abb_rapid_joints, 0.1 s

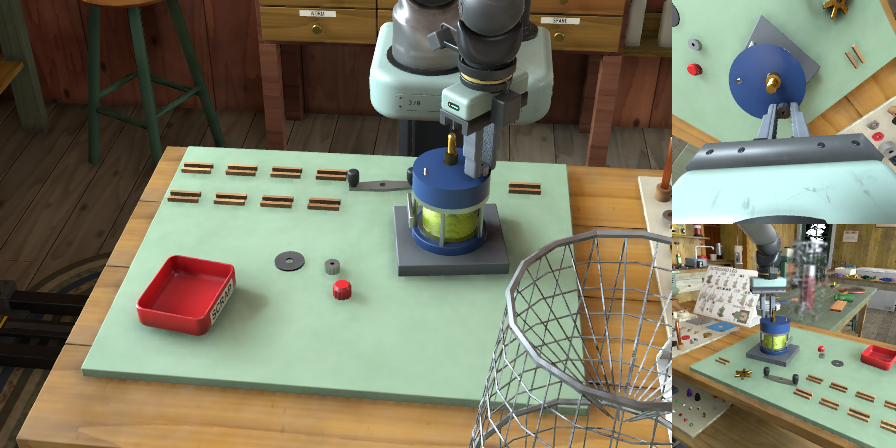R joints -10 30 -1 85 0 65 140, 598 95 155, 0 0 -100, -75 66 0, 18. Torso joints 436. Base. Camera 1685 81 855, -79 -13 -59, -14 99 -3
MoveAbsJ [-10.3,30.2,-1.0,84.7,0.5,65.0,140.3], vmax, fine, tool0;
g_MoveTo 18.1;
Set_torso [436.5];
Set_base [0.0,0.0,0.0];

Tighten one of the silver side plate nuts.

MoveAbsJ [-10.4,30.3,-1.0,84.6,0.5,65.1,140.3], vmax, fine, tool0;
g_MoveTo 0.0;
